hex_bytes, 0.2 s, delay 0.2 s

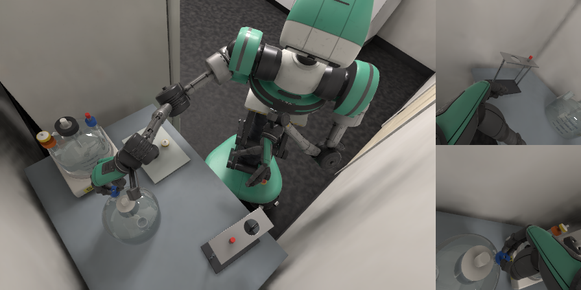R -215 709 256, 0 100 0, -99 0 -16, 12, tips 15 33 124, 23 59 125, 7 61 125, -10 41 66, -21 39 59. L 182 742 364, -82 48 -32, -40 -9 91, 96, tips 15 12 123, 21 -106 124, 4 -106 125, -13 -107 122, -28 -104 102. Base. Camera 893, 11 85 52, 99 -13 0

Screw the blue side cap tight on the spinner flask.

8018007F7800800800DF9800800800800800800800800800800800800800800800800800800800800800000800800800800800800800800800800800800800800800800800800
